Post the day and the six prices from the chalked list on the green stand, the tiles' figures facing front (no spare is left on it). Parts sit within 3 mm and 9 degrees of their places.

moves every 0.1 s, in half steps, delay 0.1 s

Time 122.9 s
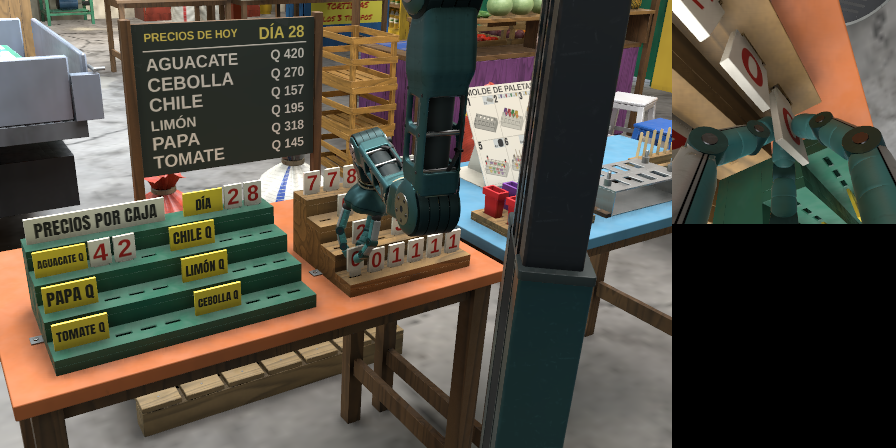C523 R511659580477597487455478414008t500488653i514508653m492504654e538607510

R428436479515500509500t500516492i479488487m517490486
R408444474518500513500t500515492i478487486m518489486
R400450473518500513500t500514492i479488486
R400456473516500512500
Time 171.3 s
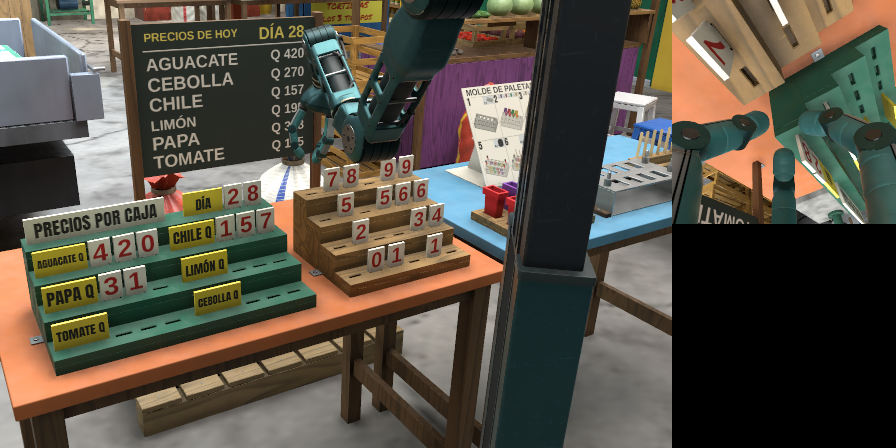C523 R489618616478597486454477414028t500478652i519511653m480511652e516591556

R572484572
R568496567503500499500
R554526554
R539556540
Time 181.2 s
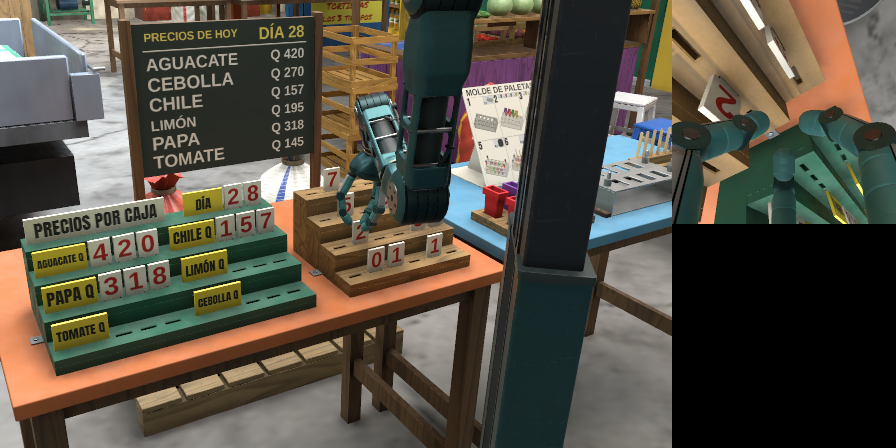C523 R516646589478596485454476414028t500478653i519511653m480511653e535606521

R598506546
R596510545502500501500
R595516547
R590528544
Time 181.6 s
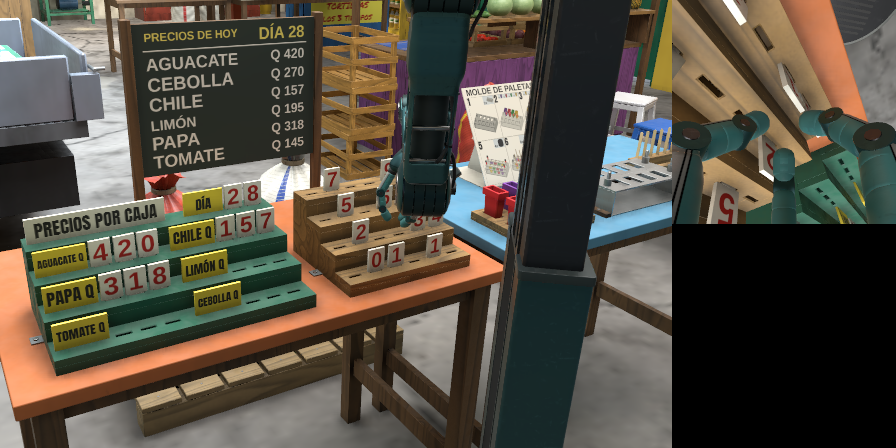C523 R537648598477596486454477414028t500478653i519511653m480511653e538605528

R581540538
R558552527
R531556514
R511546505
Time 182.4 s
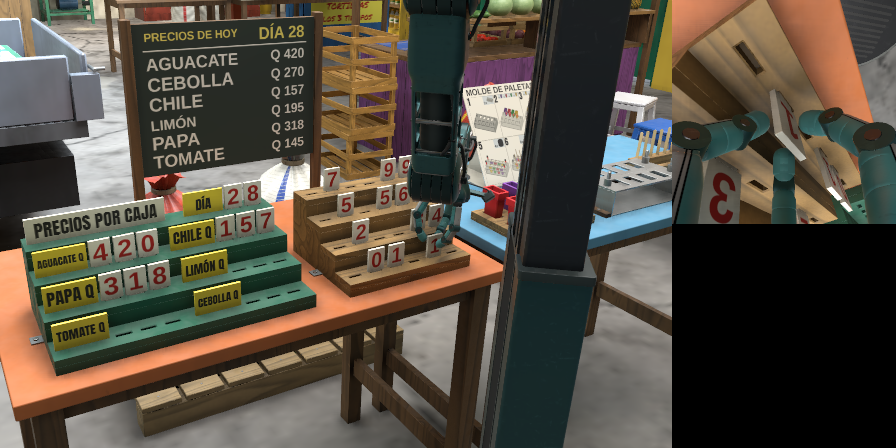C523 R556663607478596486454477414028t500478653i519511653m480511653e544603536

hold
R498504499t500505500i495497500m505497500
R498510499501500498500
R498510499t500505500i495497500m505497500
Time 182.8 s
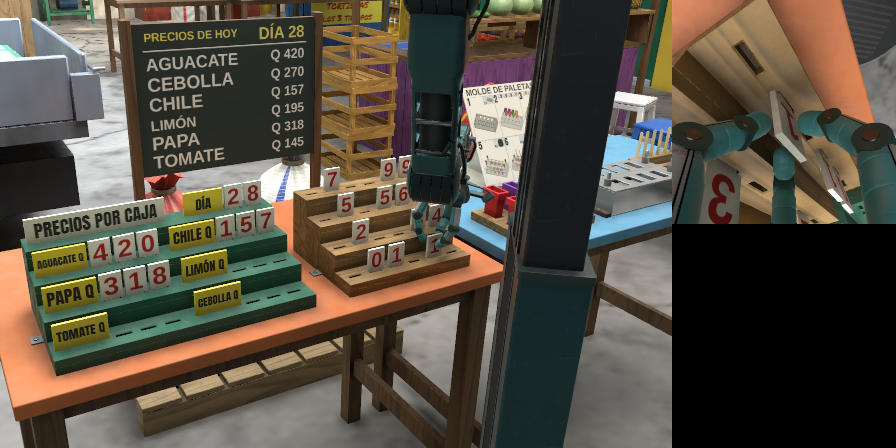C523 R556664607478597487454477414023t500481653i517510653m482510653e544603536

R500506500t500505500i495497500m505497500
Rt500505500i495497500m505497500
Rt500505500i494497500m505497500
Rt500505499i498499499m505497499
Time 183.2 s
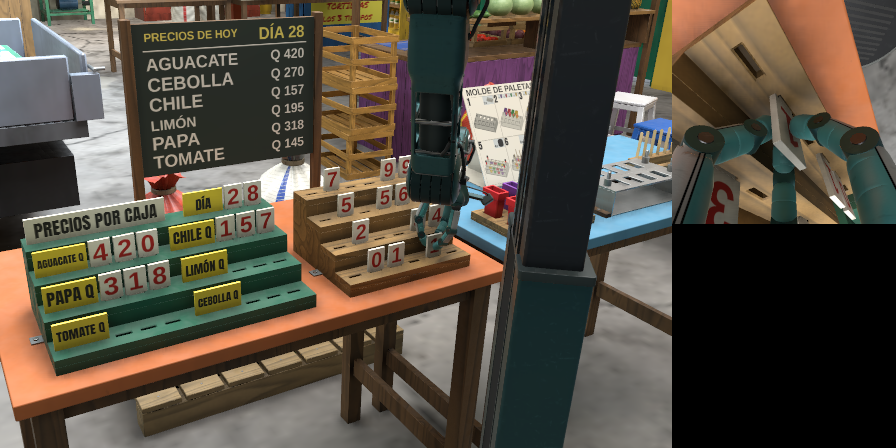C523 R556665607478597487454478414011t500487653i512507654m488507653e544603536

R500498500t500500499m506497499
R500488500m506497499
R498474499t500501500i496498498m502499499
R496452498t500508497i489493494m508495494
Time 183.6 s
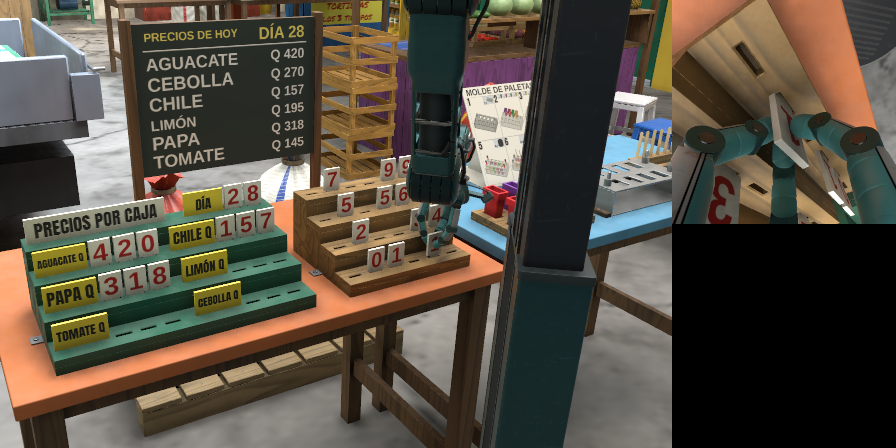C523 R556663607478597487454478414008t500487652i513507654m492505653e544603536

R489432495t500513494i481489489m515491489
R465424486t500516491i477487485m519489486
R438430473t500513492
R418446463
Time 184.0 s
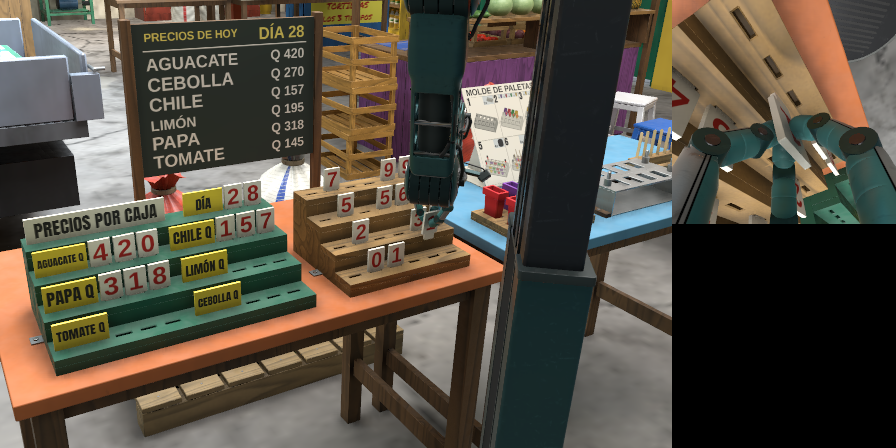C523 R551649605479597487454479414002t500493651i512507653m494503651e542604535

R404464459t500512493
R397478456497500501500
R397486456496500500500
R397494456
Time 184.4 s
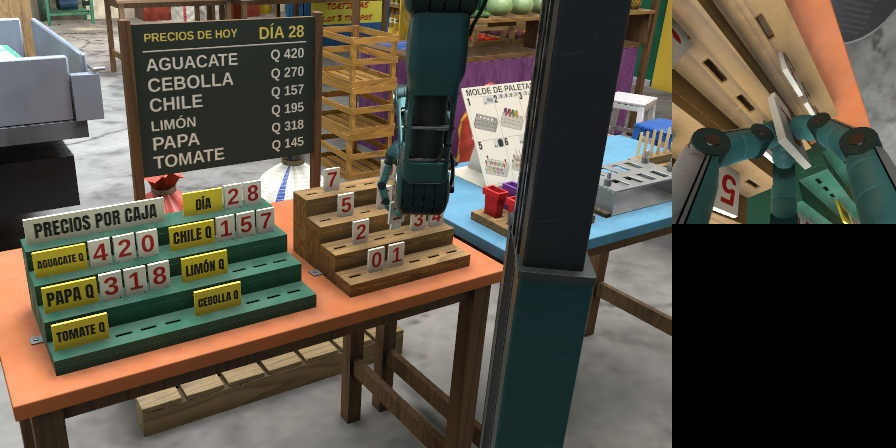C523 R530642596479597487454478414002t500493650i512507653m494503651e537605528

R396498458496500500500
R397502456
R397502456496500498500
R397504456
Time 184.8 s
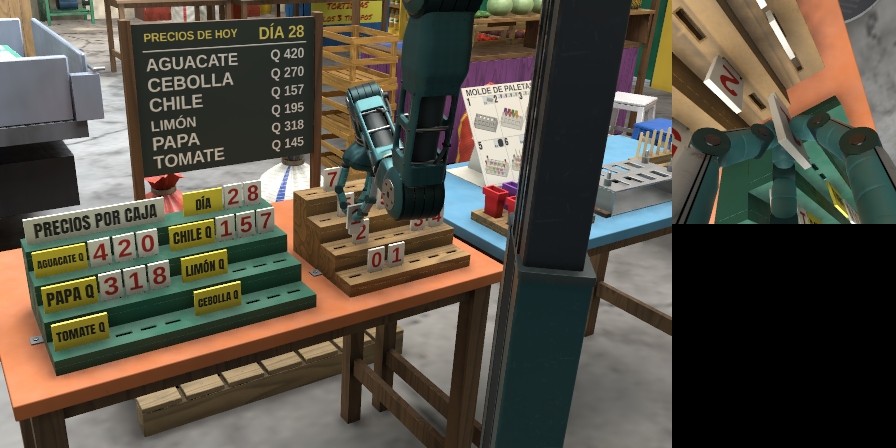C523 R508642587480597485453477415002t500493650i512507653m494503651e533606524

R396504458497500501500
R396504458497500501500
R397502456496502500500
R397502456
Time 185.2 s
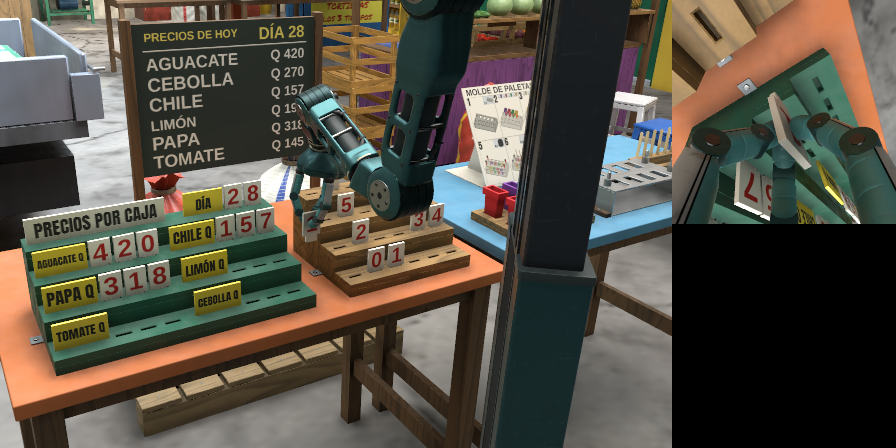C523 R485642578481597483453476415002t500493650i512507653m494503651e528605524

R397504456498500499500
R397504456
R402504458497500501500
R420514467
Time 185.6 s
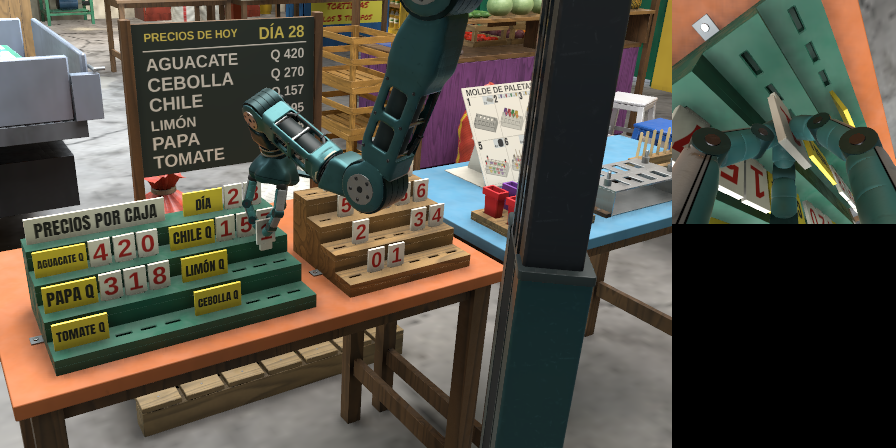C523 R463643568482597483452476416002t500493650i512507653m494503651e518603527

R443524475
R471528486
R491526496
R500516500
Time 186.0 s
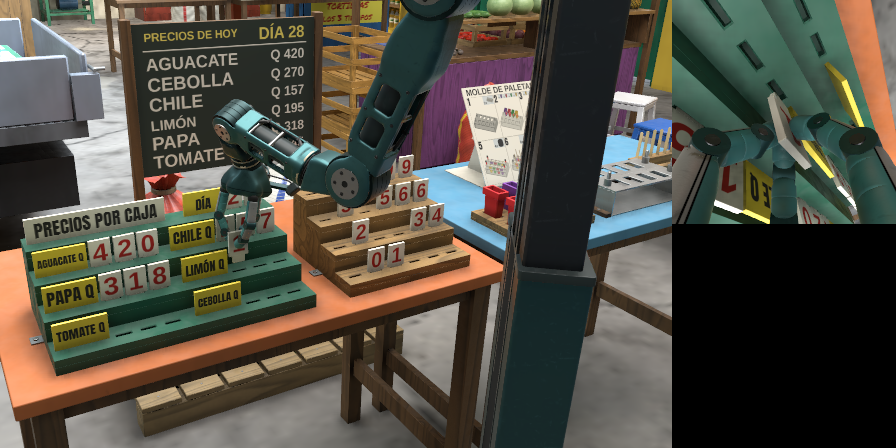C523 R452648564482597482452475416002t500493650i512507653m494503651e510601528

hold
hold
hold
R500510500499498497500
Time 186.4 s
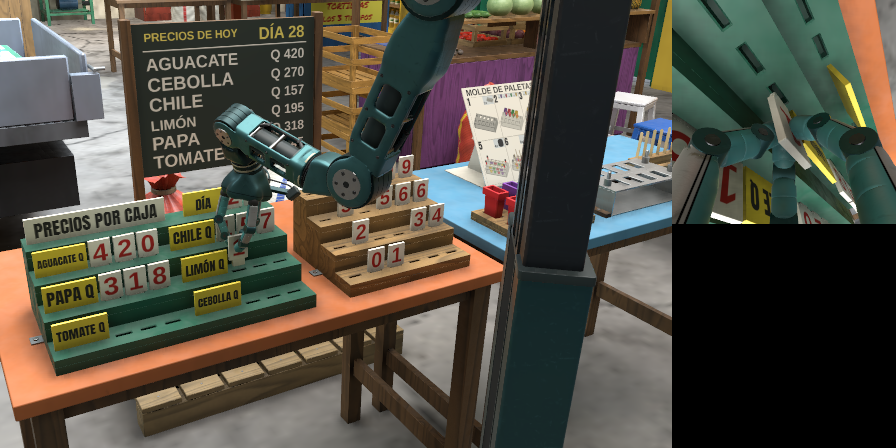C523 R452650564482597482452475416002t500493650i512507653m494503651e511601527

R500518500497498496500
R500520500
R502520501498500499500
R502520501
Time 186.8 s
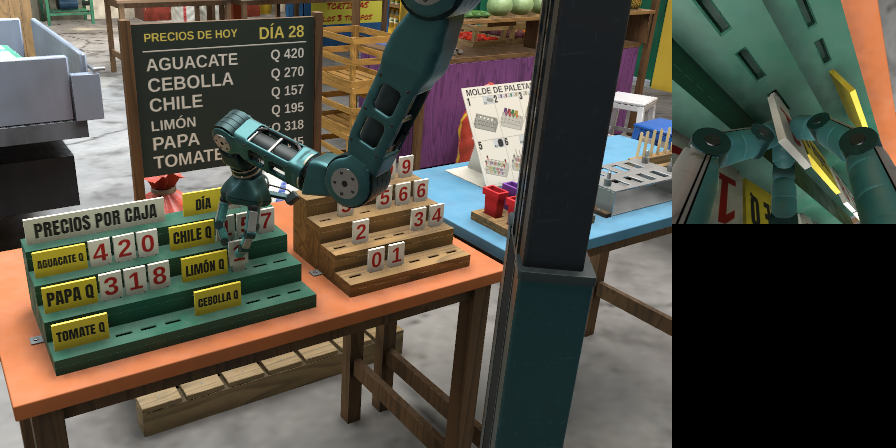C523 R452653564483597480452474416002t500493650i512507653m494503651e510601528

R500514500
R500508500
hold
hold
Rt500510494i480488487m515491489
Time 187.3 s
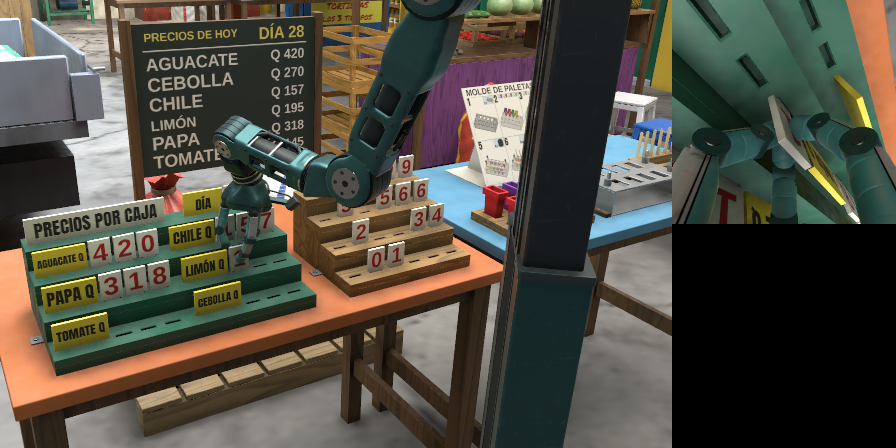C523 R453656564483597480453474416002t500493650i512507653m494503651e510601528

R500500500t500500498i490494493m504498495
R500498500t500489501i503502498m492505500
R498496499t500486502i507504500m487507502
R498486499t500486503i508504500m486508503
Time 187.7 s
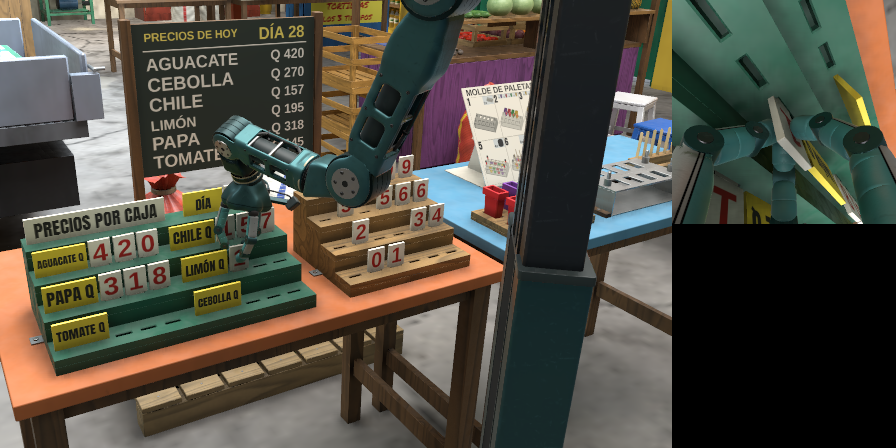C523 R453656564484597480452474416010t500486650i513508652m491505650e511601528

R500474500t500493502m492505502
R503456504t500499500i502501500m497502500
R508444511t500501500m501500500
R523448526
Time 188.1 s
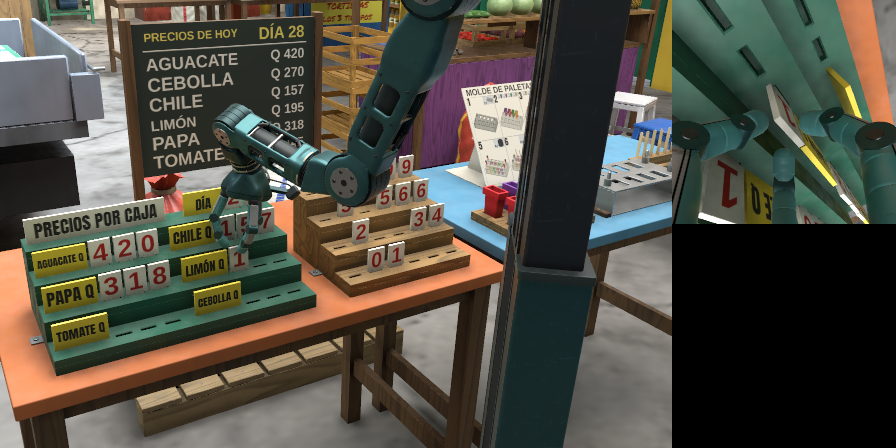C523 R453648565483597480453474416029t500477653i520511652m480511652e510601528

R541458544
R555466561500500500500
R565470573
R570472577502500501500
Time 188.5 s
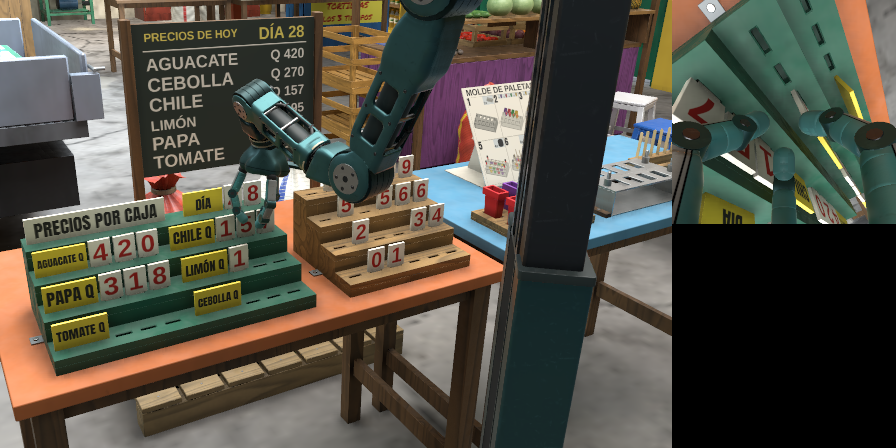C523 R462639575483596480452474416028t500478653i519511652m481511652e512600532

R570472577
R570472577504500502500
R570470577
R570470577504500502500
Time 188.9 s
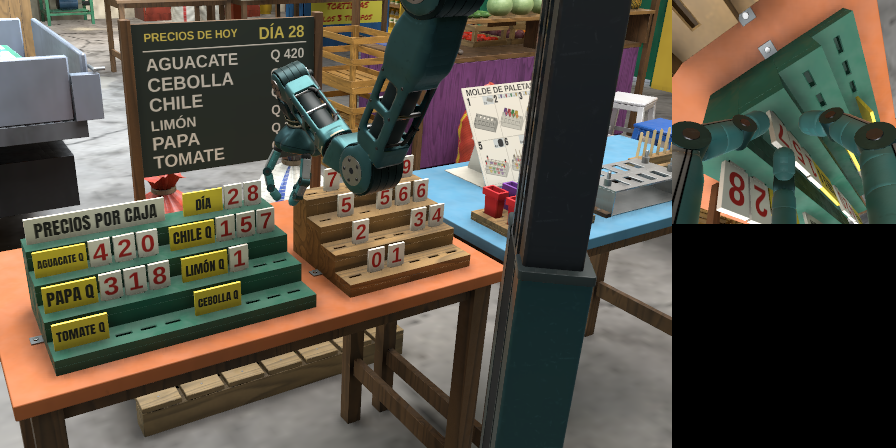C523 R478633592482596481453475416027t500478653i519511652m481511652e516600538

R570472577
R570472577504500502500
R570472577
R570472577504500502500
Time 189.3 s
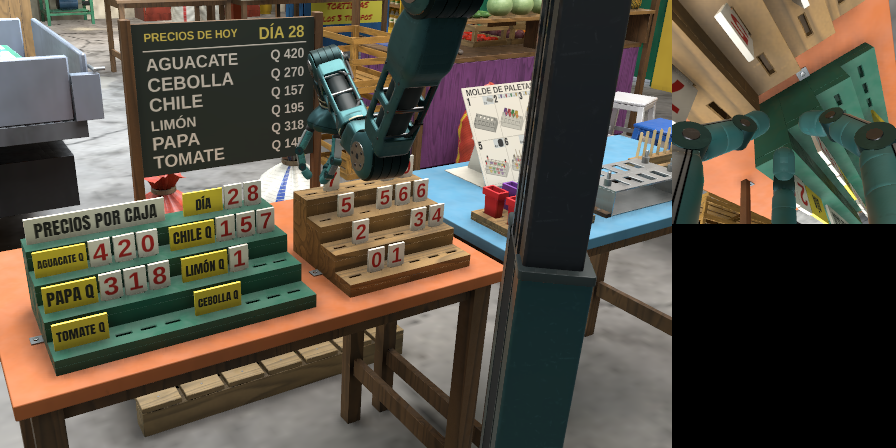C523 R493627608480597483453475415027t500478653i519511652m481511652e520597548

R570470577504500502500
R570470577504500502500
R571470575504500502500
R570472577
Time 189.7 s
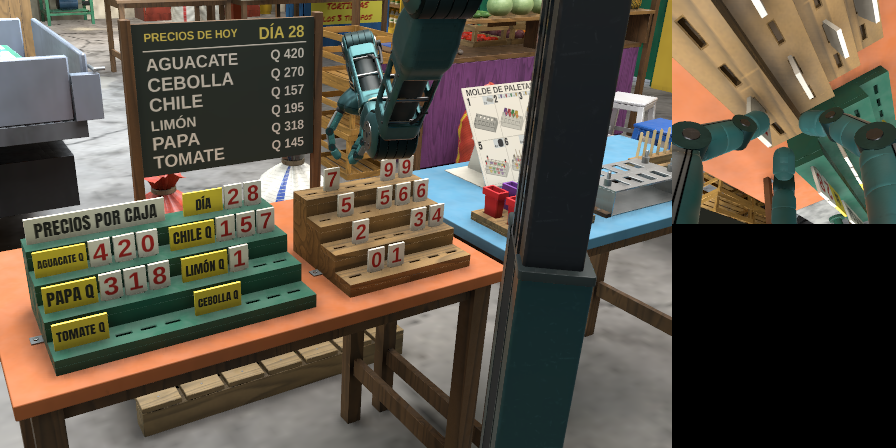C523 R509621625479596484454476415027t500478653i519511652m481511652e525591560

R568472576504500500500
R567480574
R562492569
R551522555502500501500
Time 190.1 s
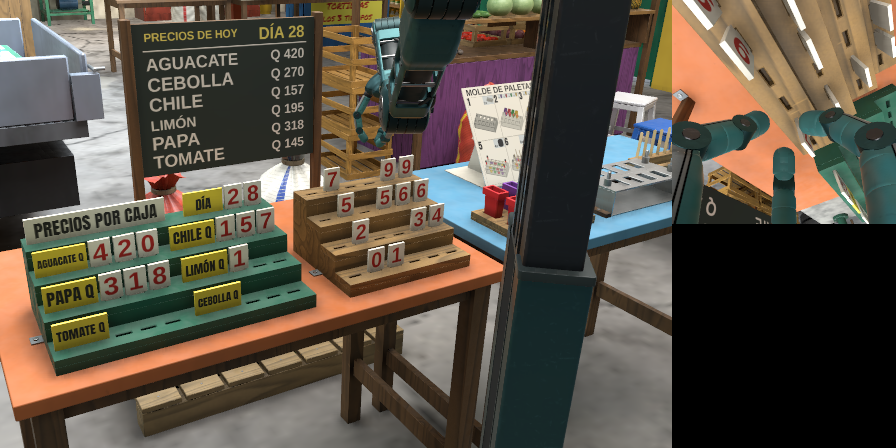C523 R524616641478597486454477414027t500478653i519511652m481511652e532582572

R537552539
R520568523
R508570511
R502556501
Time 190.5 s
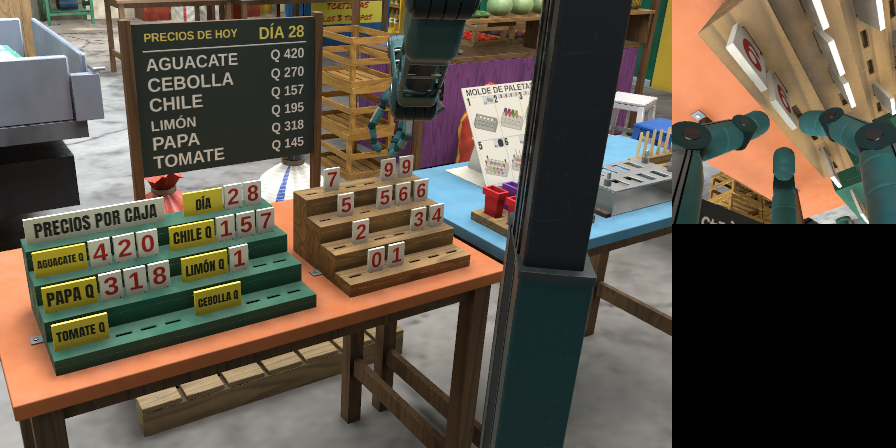C523 R531627649478596486455477414027t500478653i519511652m481511652e536577577

R499536497
R498516499
R498506499
hold
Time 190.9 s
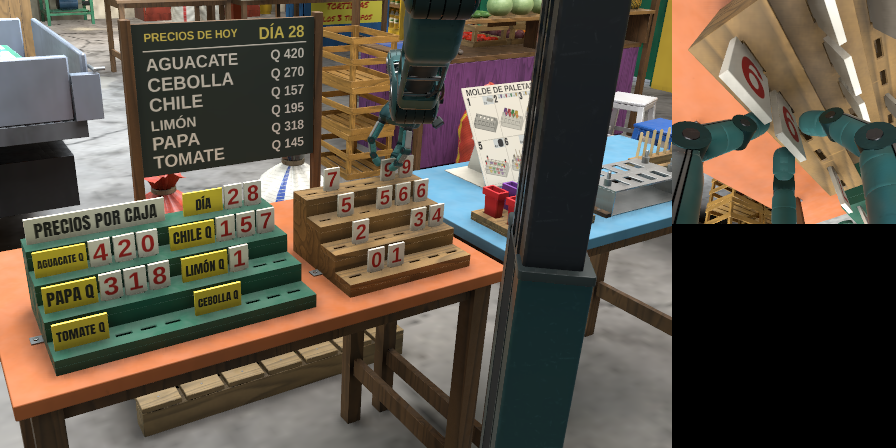C523 R531633649478597486454477414027t500478653i519511652m481511652e537578576

hold
R498502499t500503500i498499500m502499500
R498506499t500505500i496498500m504498500
R498508499t500505500m504498500
R500506500t500505500i496498500m504498500
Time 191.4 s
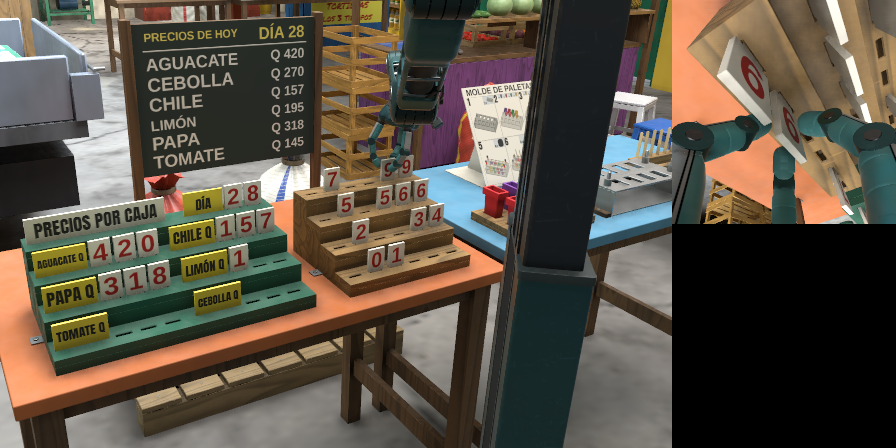C523 R531634649478597487454478414023t500481653i518510652m483510652e536579576

Rt500505500i496498500m504497500
Rt500505500i496498500m504497500
Rt500505500i496498500m505497500
R500498500t500506500i496498500m505497500
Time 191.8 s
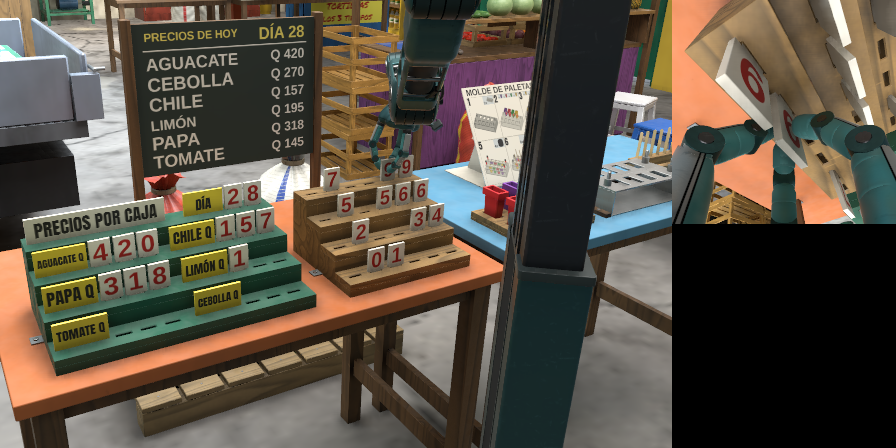C523 R531635649478597487454478414012t500487653i513508652m488507653e536579576

R500488500t500501500i501500500m505497500
R498476499i500500499m506497499
R497462496t500504498i494497498m504498498
R492454489t500511495i486492493m511494493
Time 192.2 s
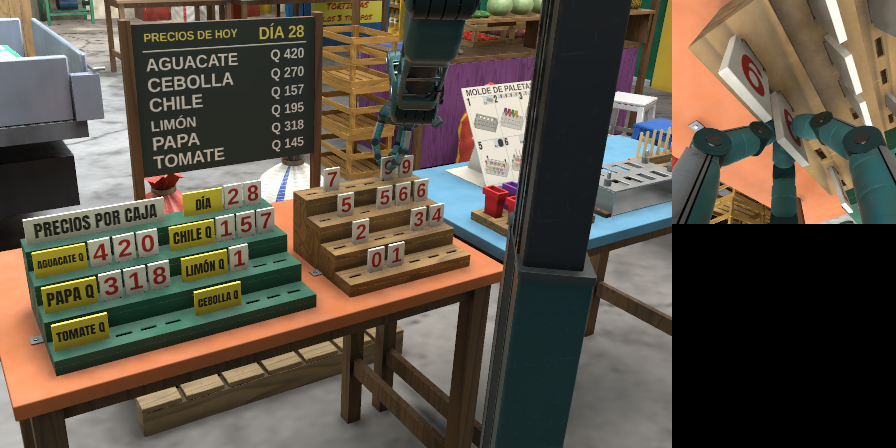C523 R531632649478597487454478414007t500490653i514508653m492504653e536579576

R473462468t500516491i480488488m517490487
R453476445t500517491i478487486m519489486
R437488426498500499500
R430496418t500515491
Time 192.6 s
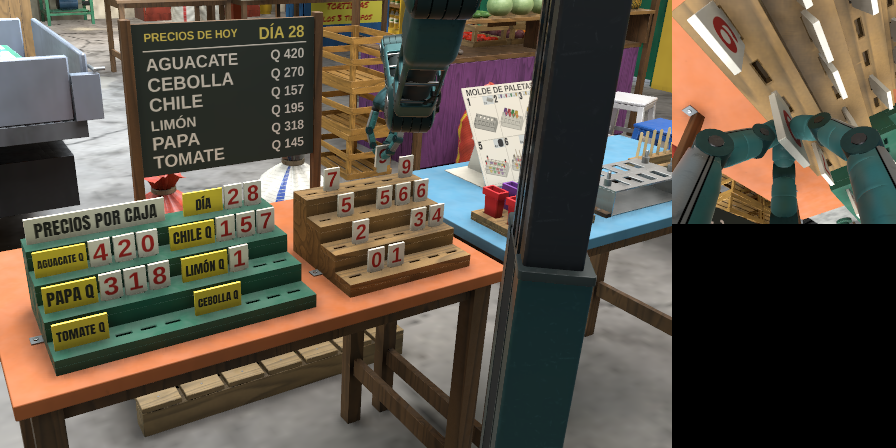C523 R525625643478597487454478414002t500493652i512507653m494503652e534583571

R427502415496500498500
R427502415
R427502415496500498500
R427502415495500497500
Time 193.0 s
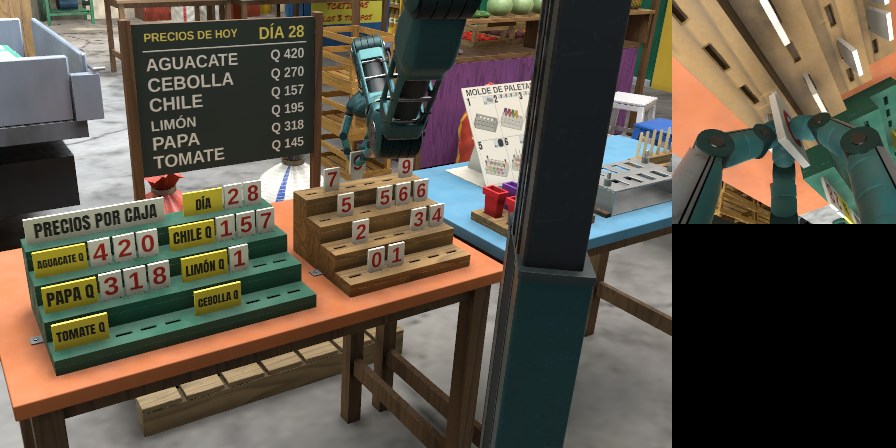C523 R510624625479597487454478414001t500493652i512507653m494503652e527592559

R427502415
R427502415494502499500
R429504416
R428506418496500498500
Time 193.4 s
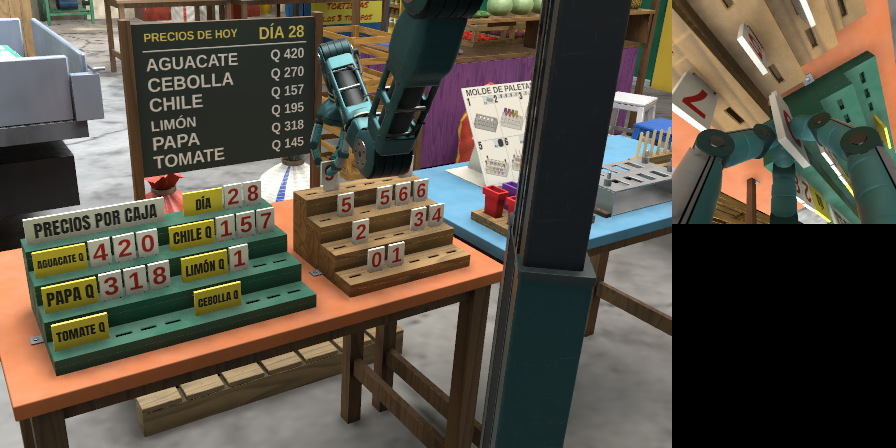C523 R494624607481597484453477415001t500493652i512507653m494503652e521597548

R428510418496500498500
R428516418496500498500
R432524419496500498500
R434534420
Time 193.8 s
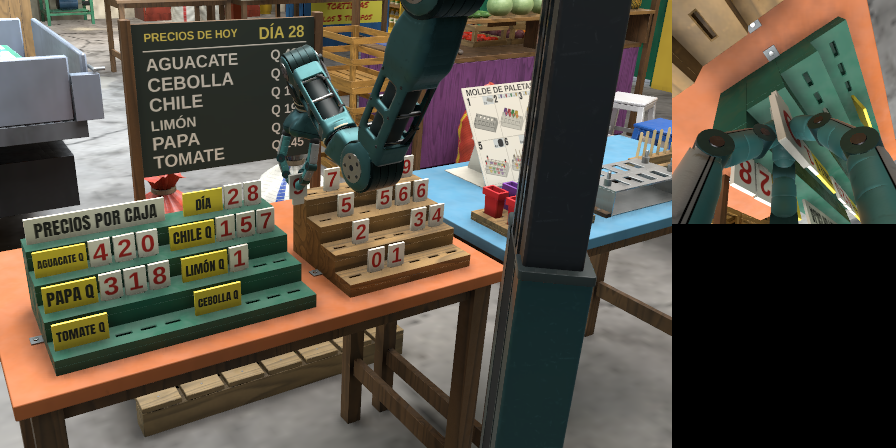C523 R478627589482597483452476416001t500493652i512507653m494503652e516599539

R439548427
R446562437
R463572456497500501500
R481572475
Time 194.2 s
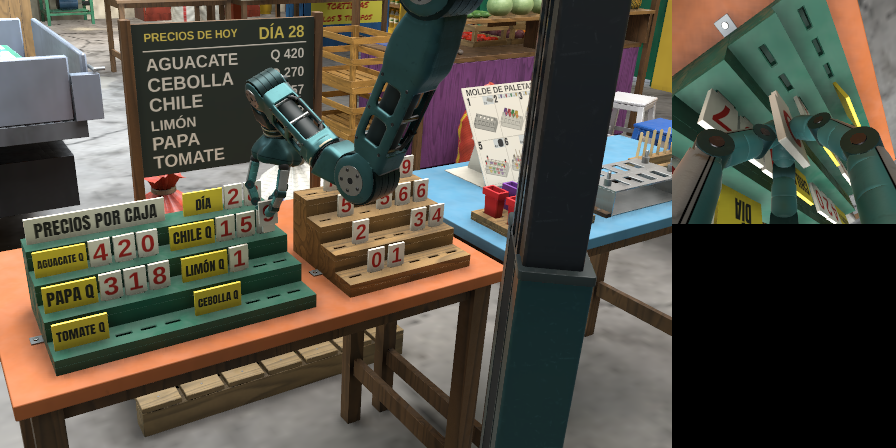C523 R465637573483597482452476416001t500493652i512507653m494503652e514601531

R491556491
R496536498
R500516500
hold
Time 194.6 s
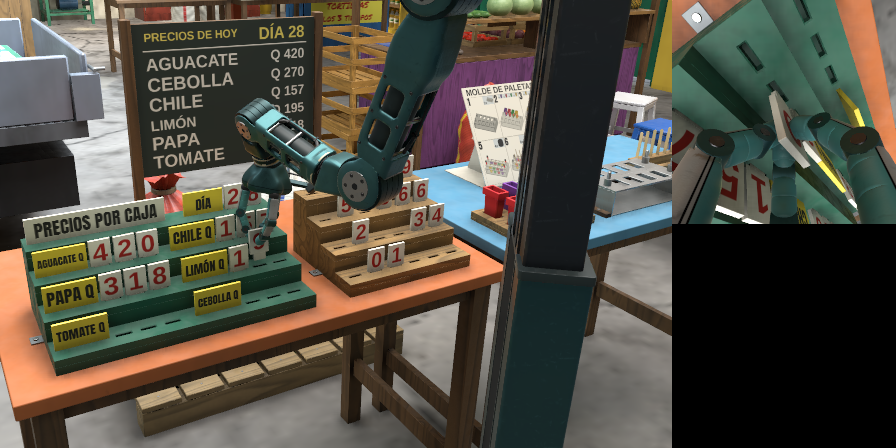C523 R462649570483597481452475416001t500493652i512507653m494503652e516602528

hold
R503510499501496503500
R503520499503494504500
R501524498
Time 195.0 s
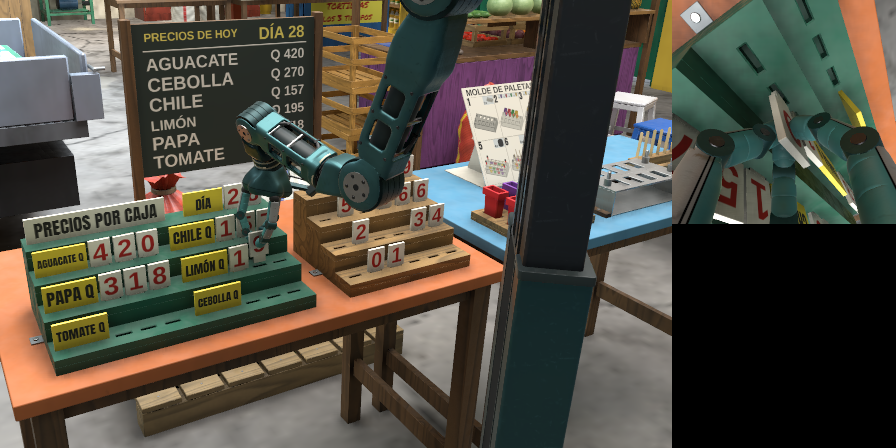C523 R462650570482596481453475416001t500493652i512507653m494503652e516603527

R500522500
R500518500
R500514500
R500508500
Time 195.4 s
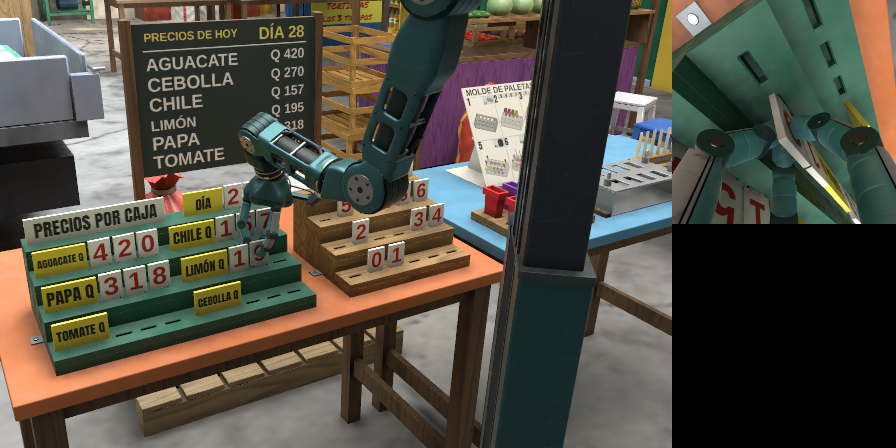C523 R462655570481597482455475415001t500493652i512507653m494503652e518603527

hold
hold
R500504500t500512493i481489488m515491489
R500502500t500501497i491495494m504497495
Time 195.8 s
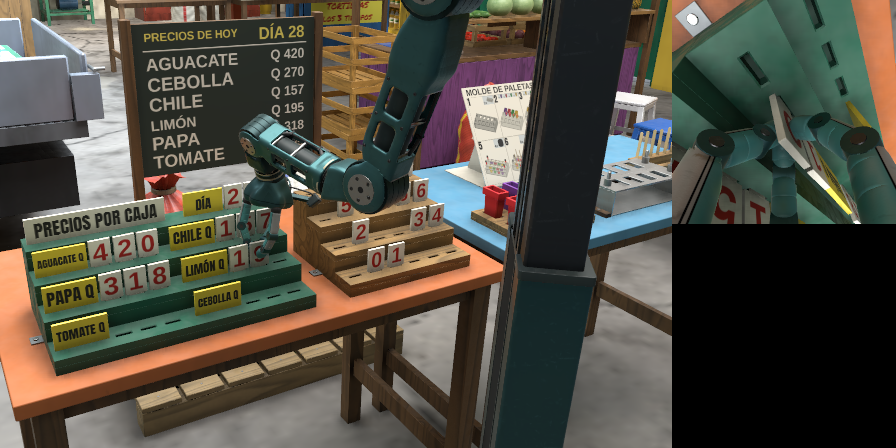C523 R462655570481596482455475415001t500494652i512507653m494503652e518603527

R501500498t500489500i503502499m492505500
R501498498t500485501i507504500m487507501
R500488500t500485502i507504500m486508502
R502476501t500493501i505503501m491505502
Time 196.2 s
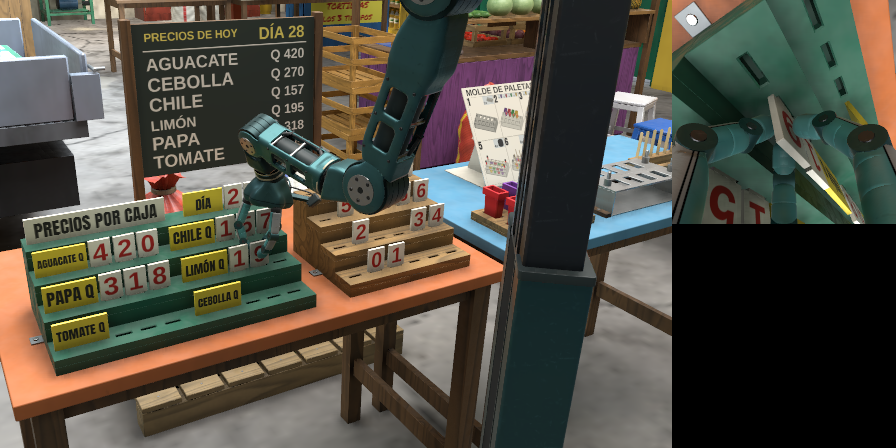C523 R462655570481597482454475415020t500481652i516509652m486508651e518603526

R506460507m497502501
R515450516t500501500
R537448535m501499500
R559452554
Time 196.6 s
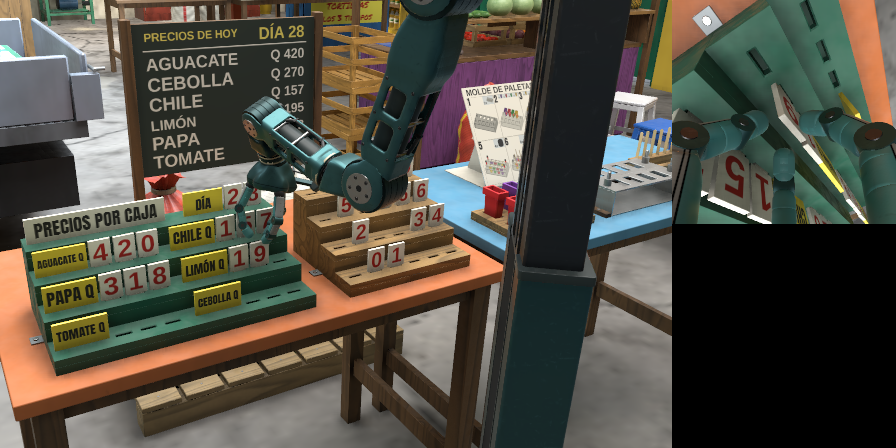C523 R465646572481597482454475415029t500477652i520511653m480512653e517603527

R571456565
R577458567502500501500
R576460569
R576462569504500502500
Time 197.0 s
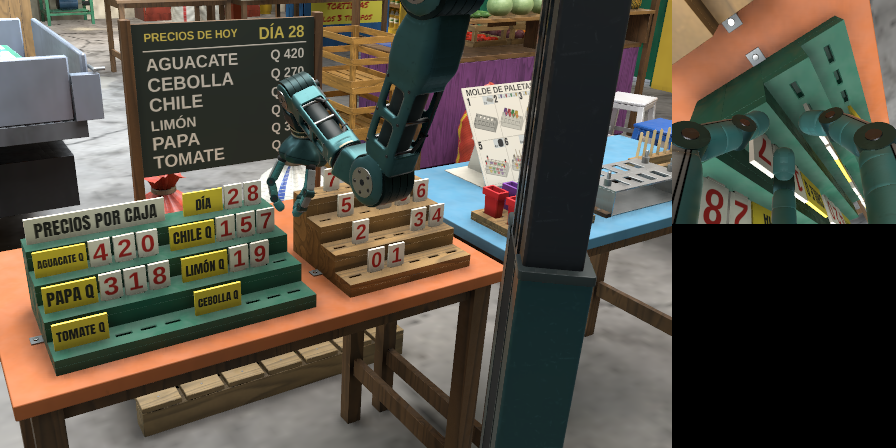C523 R480636586480596482455475414028t500478652i520511653m481511653e521603532

R576462569
R576460569
R576462569503502499500
R578466570504502502500
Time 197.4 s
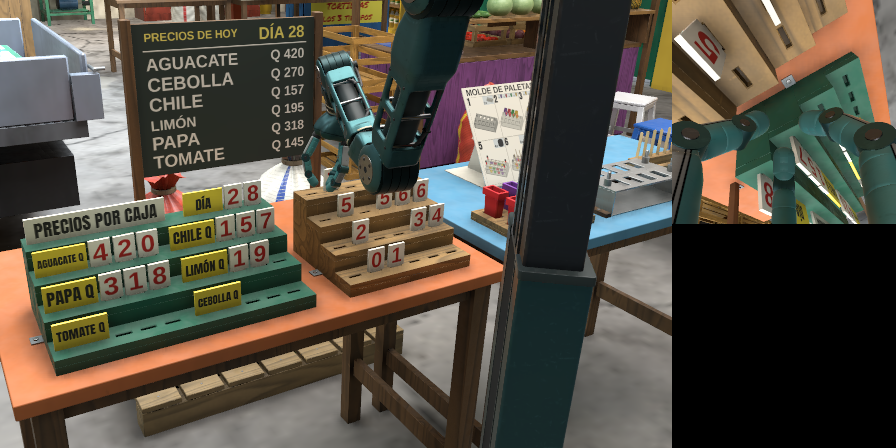C523 R497628601479596484455476414028t500478652i520511653m481511653e524601541

R578472570504500502500
R580480571
R579496572503500499500
R576514569
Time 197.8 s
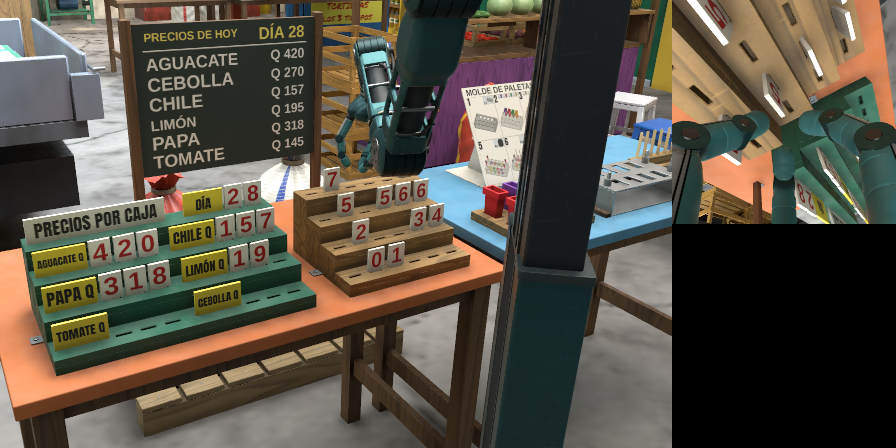C523 R514623616478596485455477414028t500478652i520511653m481511653e529597552

R566540557502502501500
R549564545
R529574527
R513572510
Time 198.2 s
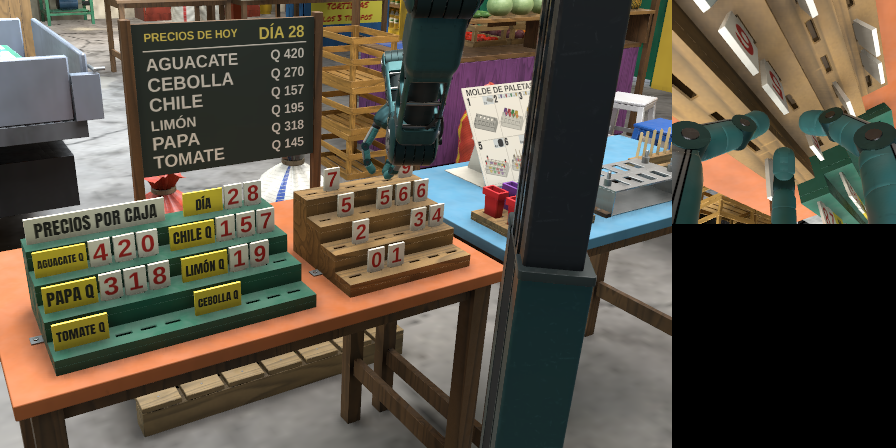C523 R527633628477596485454476414028t500478652i520511653m481511653e535593558

R502556501
R498536499503500499500
R498518499
hold
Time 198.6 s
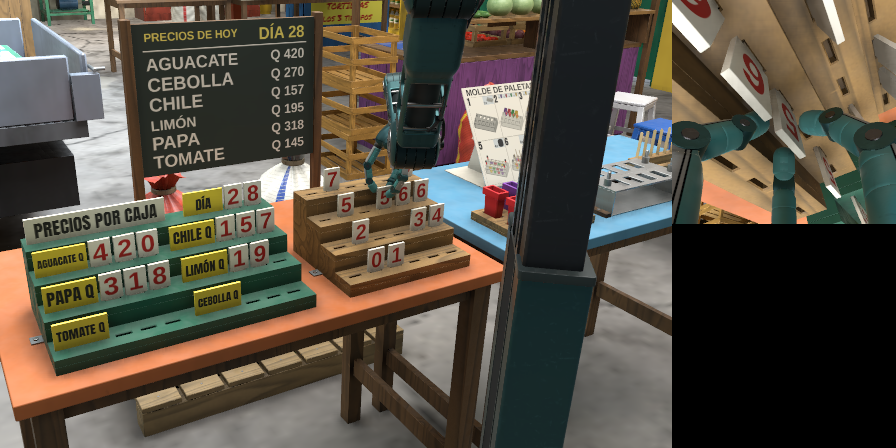C523 R528643628478596486454477414028t500478652i520511653m481511653e536594556

hold
R498500499
hold
hold
R498504499t500505500i495497500m505497500
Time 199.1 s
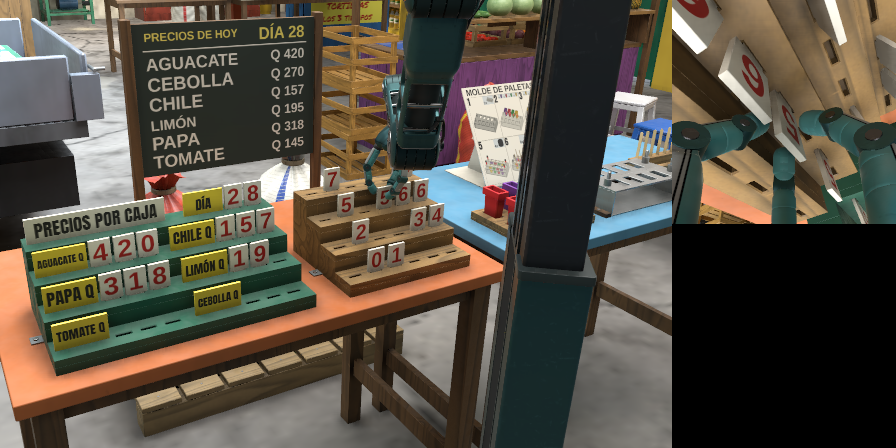C523 R528643628478597487454478414028t500478652i520511653m481511653e536595556

R498508499
R498508499t500505500i495497500m505497500
R500506500t500505500i495497500m505497500
Rt500505500i495497500m505497500
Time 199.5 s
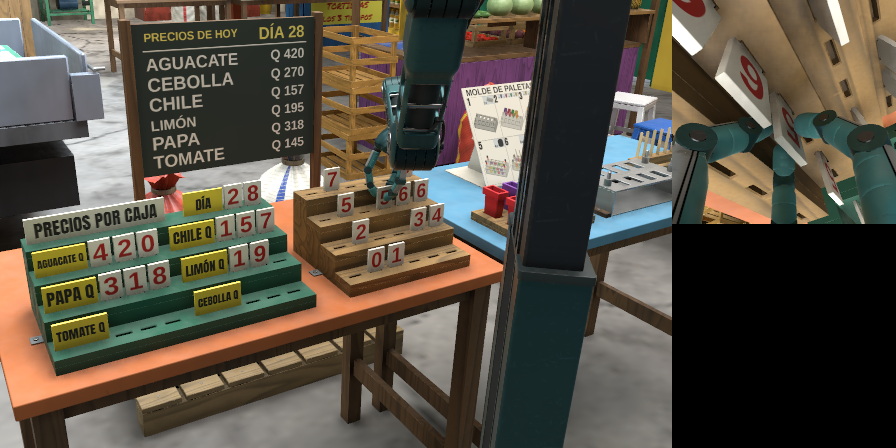C523 R528645628478597486454477414018t500483652i515509653m485508653e535595556

Rt500505500i495497500m505497500
Rt500505500i499499499m505497499
R500498500t500505500m501500499
R500488500t500506500
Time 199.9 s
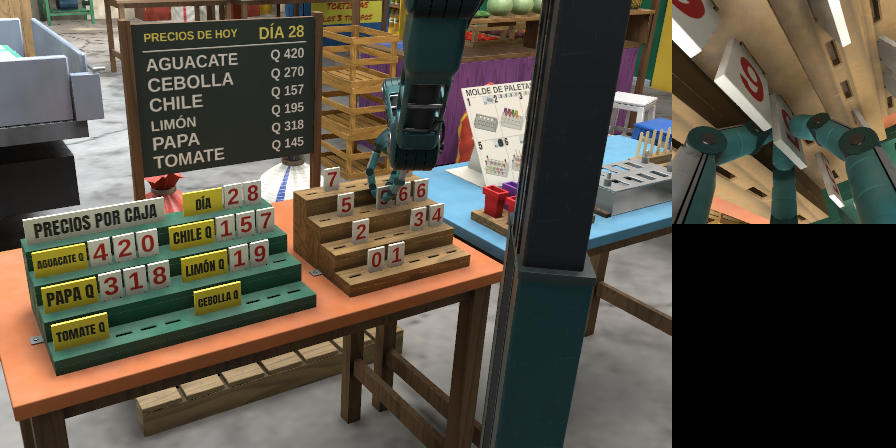C523 R528645628478597486454477414008t500488653i512507654m490506653e535595556

R500476500t500503499i494497498m505497498
R498454499t500507495i486492492m513493493
R494434495t500513491i479488487m519489488
R482424483t500515490i477487484m519489487
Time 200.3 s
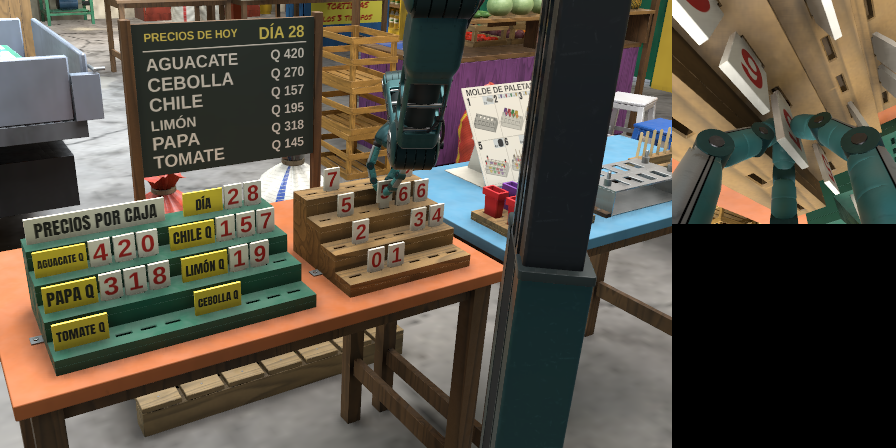C523 R528640628478597487454478414004t500492653i512507653m493504652e535594556

R466428469t500513492i477487485m517490488
R447448448498500499500
R430472434i479488486m517491488
R424496427496500498500m517491488
